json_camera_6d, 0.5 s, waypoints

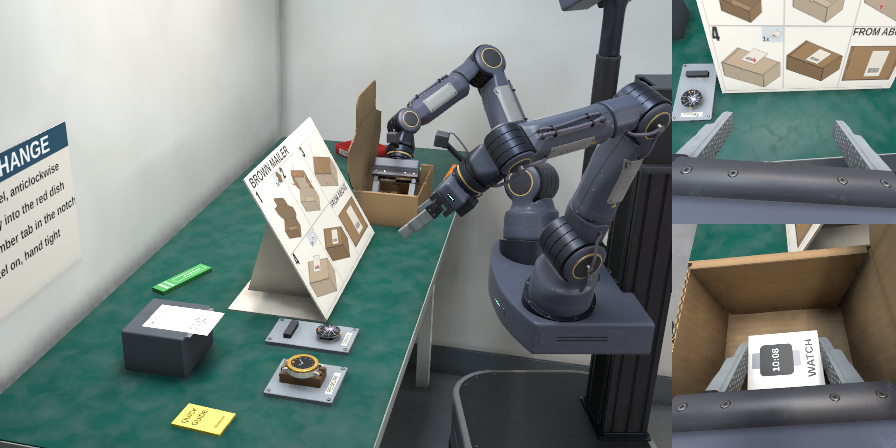R 132 -40 2023, -17 93 -34, -97 -9 22, 73. L 149 -8 1563, -66 55 52, 37 -36 86, 110. Base. Camera 766, 0 -92 -39
{"right": {"position": [0.132, -0.040, 2.023], "rotation": [-0.173, -0.366, -0.914, -0.971, -0.093, 0.221], "gripper": 0.073}, "left": {"position": [0.149, -0.008, 1.563], "rotation": [-0.651, -0.758, -0.032, 0.374, -0.357, 0.856], "gripper": 0.110}, "base": [0.000, 0.000, 0.000]}

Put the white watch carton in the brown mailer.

{"right": {"position": [0.132, -0.040, 2.024], "rotation": [-0.180, -0.363, -0.914, -0.968, -0.099, 0.230], "gripper": 0.088}, "left": {"position": [0.149, -0.008, 1.564], "rotation": [-0.651, -0.759, -0.033, 0.374, -0.357, 0.856], "gripper": 0.110}, "base": [0.000, 0.000, 0.000]}
